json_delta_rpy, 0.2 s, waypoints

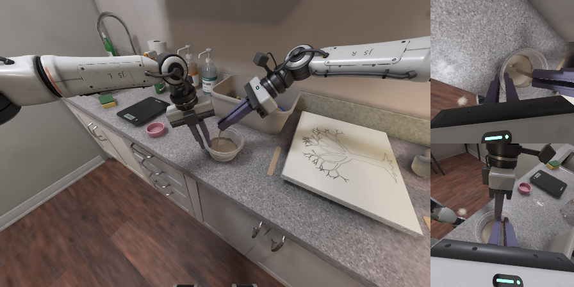R 529 -24 121, -3 71 -70, 100 4 0, 8. L 510 33 53, 3 -26 -97, 12 -96 26, 14. Base. Head 0 45. Camera 152 0 413, 71 0 -71, 0 -100 0

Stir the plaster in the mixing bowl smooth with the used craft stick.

{"right": {"position": {"x": -38.0, "y": -9.0, "z": 1.0}, "rotation": {"roll": 0.2, "pitch": 0.0, "yaw": 0.0}, "grip": 0.00}, "left": {"position": {"x": -0.4, "y": -0.3, "z": 1.0}, "rotation": {"roll": -0.3, "pitch": -0.1, "yaw": 0.0}, "grip": 0.00}}
